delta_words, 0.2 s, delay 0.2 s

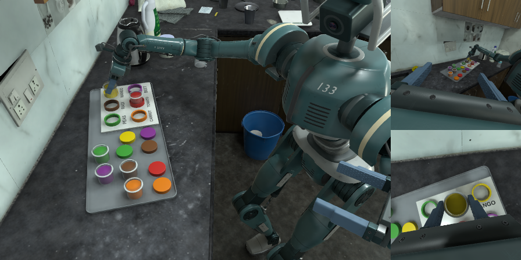R -340 688 1024, -48 88 -7, -12 1 99, 56. L 224 412 318, -79 7 61, 61 16 78, 110. Base. Camera 1652, -1 67 74, 100 1 0

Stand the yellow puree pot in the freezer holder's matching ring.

R left 3 down 9 away 74 tipaway 0 close 2 L right 0 B500500500
